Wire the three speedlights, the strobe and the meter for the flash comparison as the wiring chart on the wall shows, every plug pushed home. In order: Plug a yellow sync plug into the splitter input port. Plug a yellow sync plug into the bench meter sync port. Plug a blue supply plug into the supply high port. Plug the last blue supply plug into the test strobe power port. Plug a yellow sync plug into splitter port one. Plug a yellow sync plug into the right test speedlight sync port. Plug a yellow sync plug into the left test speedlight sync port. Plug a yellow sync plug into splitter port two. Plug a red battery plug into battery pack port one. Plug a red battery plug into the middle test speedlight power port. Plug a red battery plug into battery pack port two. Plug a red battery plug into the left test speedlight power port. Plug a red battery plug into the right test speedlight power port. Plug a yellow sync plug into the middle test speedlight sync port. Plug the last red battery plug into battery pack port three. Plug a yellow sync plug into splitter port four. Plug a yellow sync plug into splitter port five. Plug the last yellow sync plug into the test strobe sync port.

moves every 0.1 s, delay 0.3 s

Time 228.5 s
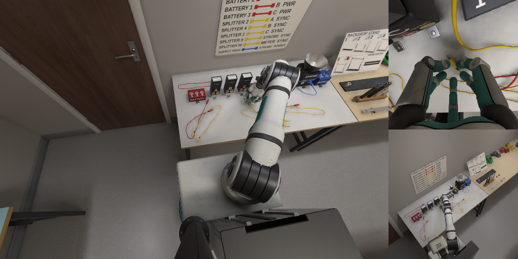C564 R599735425488599501543506410030t500477647i522493647m513518647r487519647l478493647e575608352

hold
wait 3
R502498487499496500500t500504500i497501500m498497500r502497500l503501500
R505497474498490501500t500505500i495502500m497496500r503496500l505502500
R507495468498481501500t500505500i495502500m497496500r503496500
R507495469499474500500t500505500i495502500m497495500r503496500l505502500
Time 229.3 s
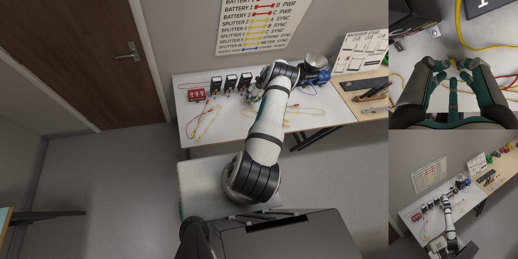C564 R598735425488599501543506410030t500477647i522493647m513518647r487519647l478493647e575608352

R505496478501470500500t500505500i495502500m497495500r503496500l505502500
R502497487503469500500t500505500i494502500m497495500r503495500l505502500
R501498495503468499500t500505500i494502500m496495500r503495500l506502500
R501498500503468498500t500505500i494502500m496495500r503495500l506502500
R501499504504469498500t500506499i493502499m496495499r504495499l506502499
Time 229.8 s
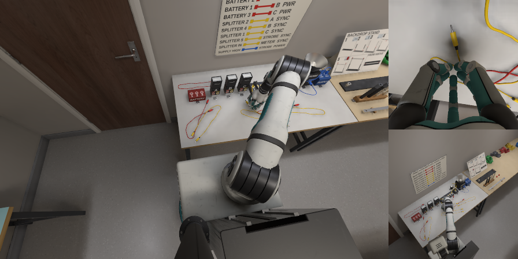C564 R601733411488599495577506436015t500485647i515496647m509512647r491513647l485495647e578599350

R500499505504469498500t500506499i492502501m495493501r504494500l508502501
R500500506504469498500t500507499r505493501l508502501
R500500508504469498500t500506497i490503495m494492494r505493495l509502495
R500501508503469497500t500508496i487504495m492489494r506491493l511503494
R499502507503470497500t500508496r507491494l511504495
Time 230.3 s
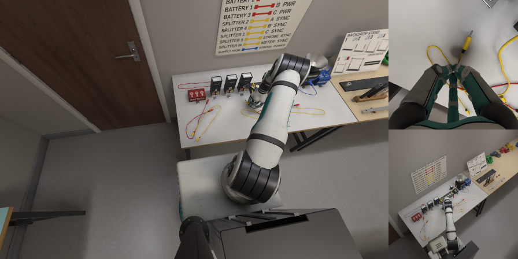C564 R602733412494600496599505490006t500489648i510497651m506509651r493510650l490497650e577597350

R499502505502475498500r506491495
R500502502501482499500
R500501500501491499500t500507496i490504495
Rm492489494r506491494
Rl510504494
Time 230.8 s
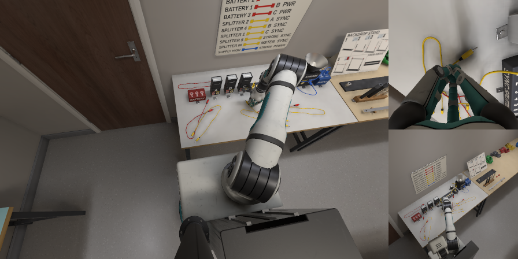C564 R602735417499600499591501541005t500490649i508498651m505509652r493509650l491497651e575599351

R499499499500500500500r505491495
R500501499t500506496i491504496l509504495
R501508500i491505496m492489494r505491495
R502515500
R501516500i492505496m492490494l509504495
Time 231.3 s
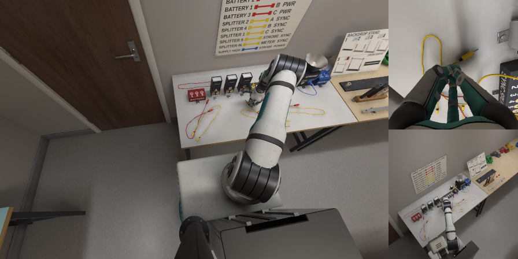C564 R602735417500600500589500545005t500490648i508498651m504509651r493509650l491497651e575599351

R500512499t500506496m492490493r505491494
R500505499t500511493i483508490m487483489r510485490l517506490
R501504499t500523484i465513474m478469474r521472474l534512474
R506504500t500533474i451518454m471459456r530463456l547517455
R512503500t500534473i450518451m473461456r531462454l548518452
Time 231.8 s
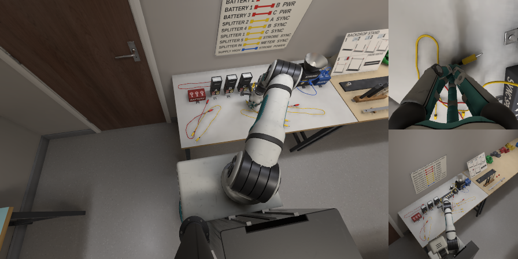C564 R603741417500600500589500545004t500489648i508497651m502506650r491508650l490496651e575605352

R516503501i450517452m475464458r532465455
R517503500500500500500m477465459l547522452
R512503499m478465460
R505502498t500531476i453515456m478465460r532467457l545521456
R502497498t500524482i462512468m485474474r527474469l537517467
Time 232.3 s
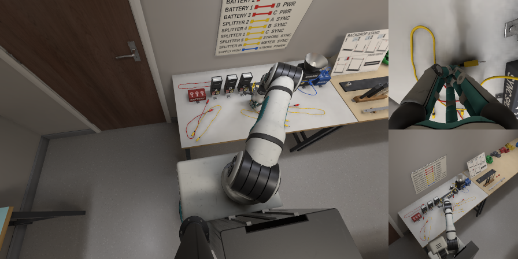C564 R608741418500600500589500545001t500491647i507498650m496500646r488503649l491493651e577607352

R501491498t500513493i482505487m497490492r518487487l519510486
R501484499t500499499i502499496m509507500r506503497l500504495
R500480499t500494500i507496497m512511500r502507498l495502496
R500486499t500491500i510495498m514514502r501509498l492500497
R499494499t500489500i509495497m512513501r498509498l491498498
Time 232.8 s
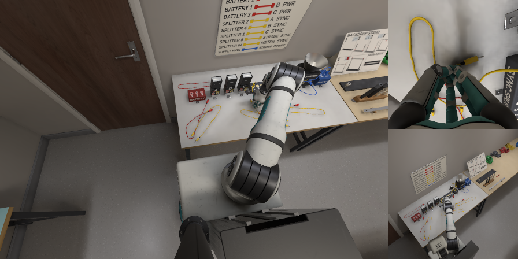C564 R610739418500600500589500545001t500491647i509499651m498502647r488505649l490494651e578607350

Rt500491500i508497498m507509500r497508499l491498499
Ri505498499l494498500
hold
hold
hold
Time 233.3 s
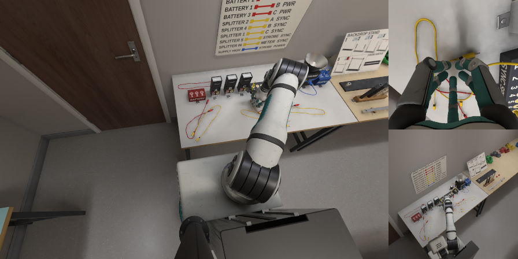C564 R610734418500600500589500545027t500478646i520493646m512517646r487517646l480494646e578602350

hold
hold
R500498498500506500500
R500497498500513500500
R500496496500520501500
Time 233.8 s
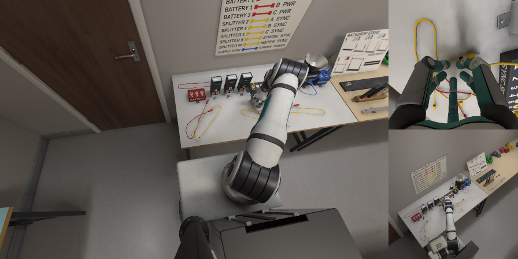C564 R610734418500600500589500545030t500477647i522493646m513518646r487519646l478493646e578602350

R499496494500526501500
R499497492499528500500
R500497492499528500500
R500498492499529501500
R500498492499529501500
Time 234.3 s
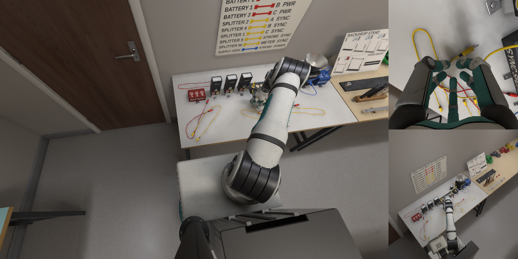C564 R610733416499600500599501514030t500477647i522493646m513518646r487519646l478493646e578601350

R499499493498528501500
R499499494499528500500
R499499495499529500500
R498499497499529500500
R498499499499528500500
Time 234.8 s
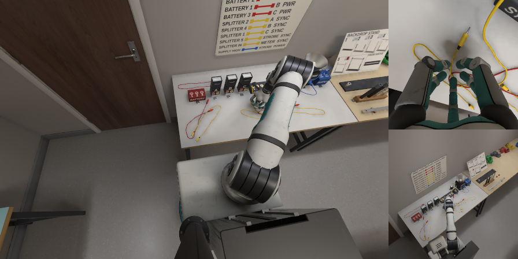C564 R610733413497600498594502467030t500477647i522493646m513518646r487519646l478493646e579599349

R498500501499528500500
R497501505500529499500
R496501509501529499500
R495502517502528499500
R494502524503527499500
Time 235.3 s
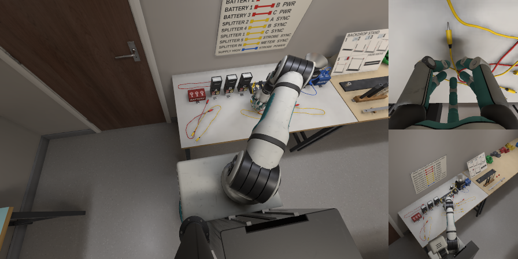C564 R609733413496600498560501420030t500477647i522493646m513518646r487519646l478493646e579598349

R494502527504521499500
R494502525505513499500
R496500515503506499500
R499499504
hold
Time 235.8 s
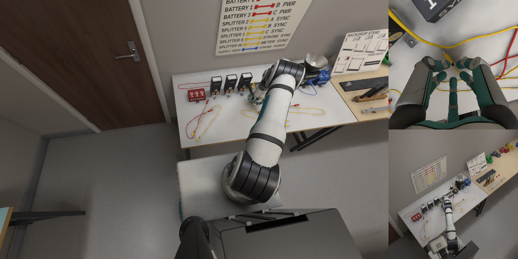C564 R606735424498600504518504402030t500477647i522493646m513518646r487519646l478493646e577604351

hold
hold
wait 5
R499506501501501500500
R498513503
R498514502500501500500
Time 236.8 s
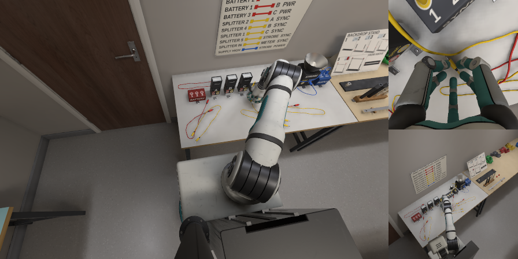C564 R606735427499600506515506401030t500477647i522493646m513518646r487519646l478493646e576606352

R499509501
R499507500
R499505500t500502500i499500500m499499500r501499500l501500500
R499503501t500501500i499500500m500499500r500499500
R499500502502500500500t500501499i498501499m499498499r501498499l502501499
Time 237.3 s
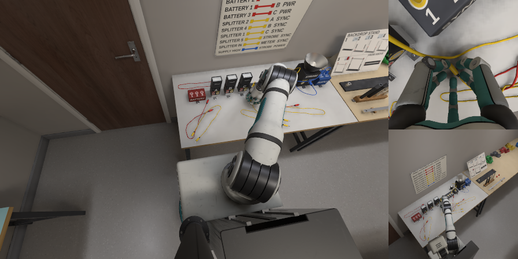C564 R606741428499600506514506401030t500477647i522493646m513518646r487519646l478493646e576612352

R499499499508500501500t500501499l502501499
R499498497515500502500t500501500
R500497496516500502500i499500500
R501497496514500502500
R500498497513500502500
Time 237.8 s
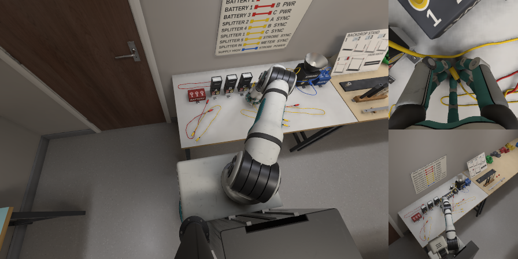C564 R605742429498599511514511402027t500478646i520493646m512517646r487517646l480493646e576612352

R500498497512500502500
R500498497511500501500
R500498497510500501500r501500500
R500498497509500501500
R500498497509500502500
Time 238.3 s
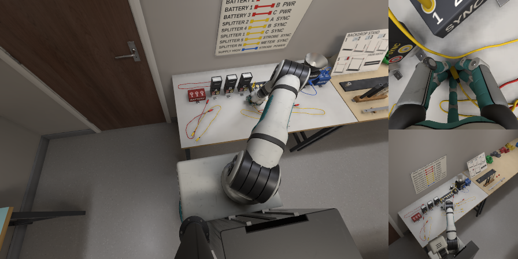C564 R605741428495593536513536408025t500479646i519493646m512516645r487516645l480494646e580603349

R500498497510500502500
R500499497511500501500
R500499497512500501500
R500499497513500502500
R501498498511500501500l501500500
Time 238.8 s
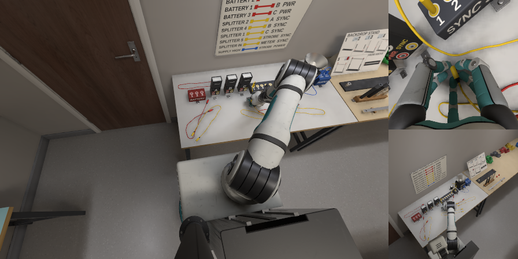C564 R605741428493585551511552415025t500479646i519493646m512516645r488517646l480494646e583601347

hold
hold
Rm499500500
R499499499t500508496i490504495m493491495r506491495l510503495
Rt500518490i476508485m485480485r515480485l524508485
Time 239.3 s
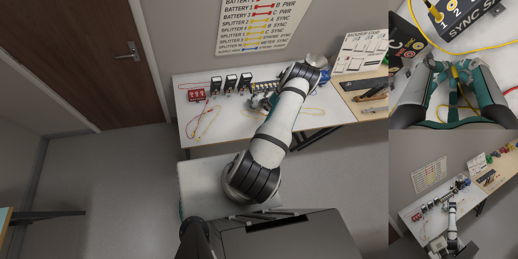C564 R606740427491575566510566426025t500479646i519493646m512516645r488516645l481494646e586603346

Rt500519489i475508483m484478483r516479483l525508483
Rm484483485r515483485
Ri481507486m484483484r516483484l519507486
Rt500512492i481507485m483483483l519507485
R500494499t500513491i480508484m483482482r517483483l520508484
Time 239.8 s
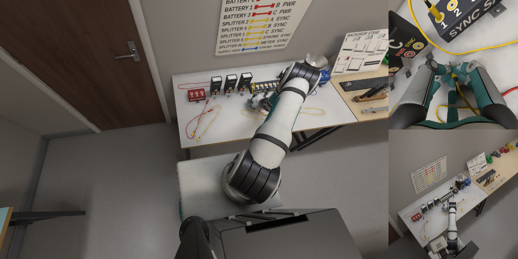C564 R606740427491575566510566426009t500488642i510496641m510509642r490509642l490496641e586603346

R500488499t500514491i479508484m482481481r517482482l521508483
R499483499t500514490i478508483m482481480r518481481l522509482
R499482499t500515490i478508482m481480479r519481480
R499484500t500515489i477509481m480479478r519480479l523509481
Rt500516489i476509480m480479477r520479478l524509480
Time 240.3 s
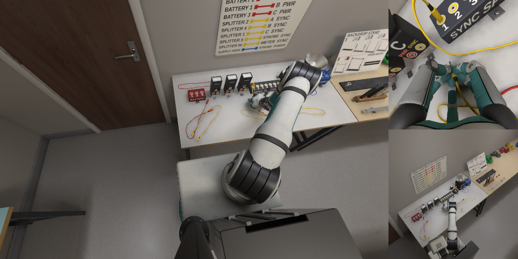C564 R606738427491575566510566426008t500489642i510496641m509508642r490508642l491496641e586601345

Rt500516488i475509479m479478476r520479477l525509479
Rt500517488i475509478m479478475r521478476l525510478
Rt500517487i474510477m478477474r521478475l526510477
R497498499503500501500t500518487i473510476m478477473r522477474l527510476
R492496501508499503500
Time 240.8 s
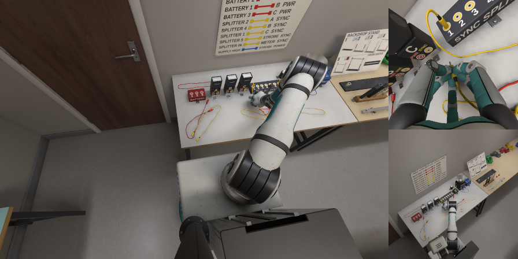C564 R606733427491575566510566426008t500489642i510497641m509508642r491508642l491497641e586596345

R485498506514498504500
R478503511520499504500
R479505515520499502500
R486503518514500500500
R493500515508500499500
